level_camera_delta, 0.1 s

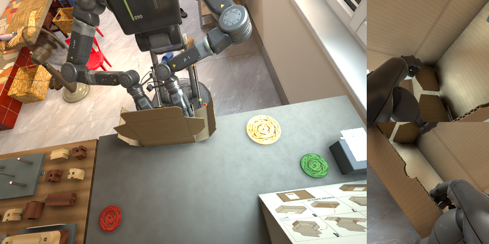R -277 789 458, 5 99 -10, 45 -12 -89, 70, tips 15 4 124, 21 90 126, 4 88 125, -12 90 122, -28 91 108. L -110 744 428, 37 93 -5, -5 8 100, 96, tips 15 24 116, 21 -118 116, 4 -118 118, -9 -113 117, -28 -114 95. Base. Camera 802, -15 87 47, 98 17 0

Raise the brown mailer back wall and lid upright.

R500501500501500500501t500501500i500499500m500501501r500500500l500500500 L500504501502500501499t502500501m500500500r501505502l500499499 B500500500
